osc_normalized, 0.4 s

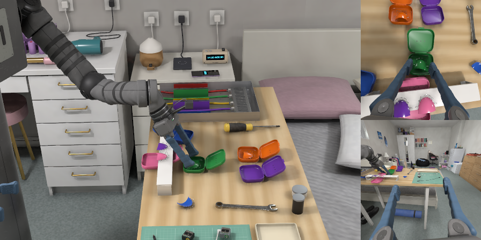R 439 -402 947, 90 42 -7, 43 -89 17, 124. L 703 125 815, 51 8 -86, 16 -99 0, 48. Camera 1228 -1167 1695, -35 81 -47, 92 38 -3

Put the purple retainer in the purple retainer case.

[0.000, 0.000, 0.000, 0.000, 0.000, 0.000, -1.00, -0.052, 0.006, 0.172, 0.008, -0.053, 0.013, 0.23]
